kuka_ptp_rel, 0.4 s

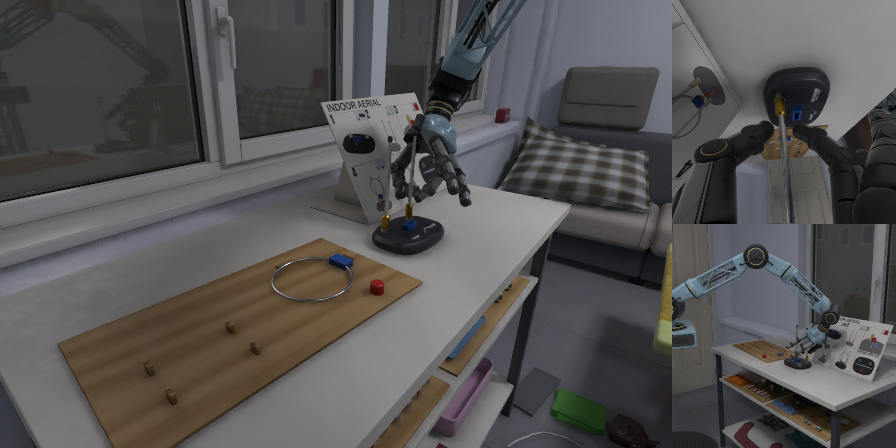R joints 20 56 -1 76 27 76 136, 758 -127 91, -22 55 -81, -97 -21 13, 24, tips 0 -25 176, 30 113 166, 0 22 178, -30 114 166. Torso joints 473. Camera 152 457 352, 78 -50 -38, -54 -84 0

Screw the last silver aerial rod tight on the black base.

PTP_REL {A1 -0.02, A2 2.05, A3 -0.03, A4 -0.49, A5 0.26, A6 -1.37, A7 -0.76}
GRIP(23.9)
SET_thumb({thumb_x 0.0, thumb_y 1.0, thumb_z 0.1})
SET_index({index_x 0.0, index_y 6.2, index_z -4.7})
SET_ring({ring_x 0.0, ring_y 6.5, ring_z -5.6})
